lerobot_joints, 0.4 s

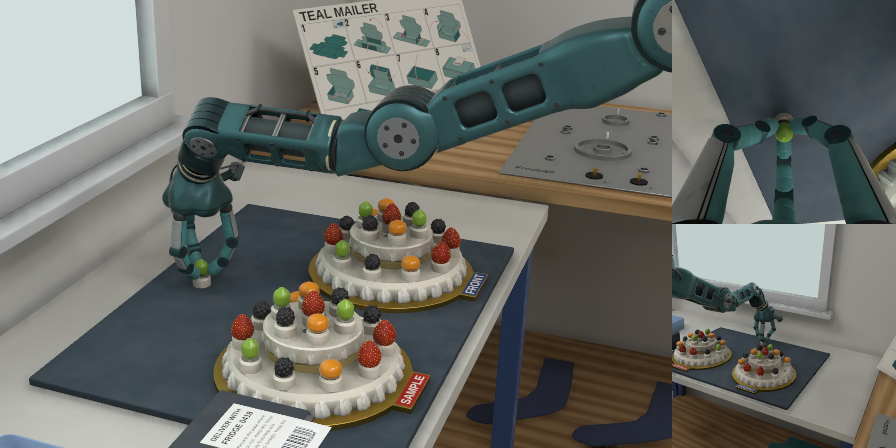R joints -19 56 35 -30 -64 -128, 678 156 44, 0 0 -100, -90 43 0, 16, tips 0 -16 152, 14 8 152, -14 8 152. Torso joints 678. Base. Camera -253 1100 684, 54 -74 -40, -81 -59 1
{"j1.pos": -19.2, "j2.pos": 56.5, "j3.pos": 35.0, "j4.pos": -30.0, "j5.pos": -64.2, "j6.pos": -128.4, "grip.pos": 11, "thumb_x.pos": 0.0, "thumb_y.pos": -16.2, "thumb_z.pos": 151.9, "index_x.pos": 14.2, "index_y.pos": 8.2, "index_z.pos": 152.5, "middle_x.pos": -13.7, "middle_y.pos": 7.9, "middle_z.pos": 152.3, "t1.pos": 678.3, "forward.pos": 0.0, "left.pos": 0.0, "turn_left.pos": 0.0}

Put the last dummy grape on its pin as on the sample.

{"j1.pos": -17.8, "j2.pos": 50.8, "j3.pos": 51.1, "j4.pos": -28.8, "j5.pos": -74.0, "j6.pos": -132.4, "grip.pos": 0, "thumb_x.pos": 0.0, "thumb_y.pos": -6.9, "thumb_z.pos": 147.5, "index_x.pos": 2.9, "index_y.pos": 1.6, "index_z.pos": 145.8, "middle_x.pos": -2.0, "middle_y.pos": 1.4, "middle_z.pos": 145.6, "t1.pos": 678.3, "forward.pos": -0.2, "left.pos": 0.0, "turn_left.pos": 0.0}
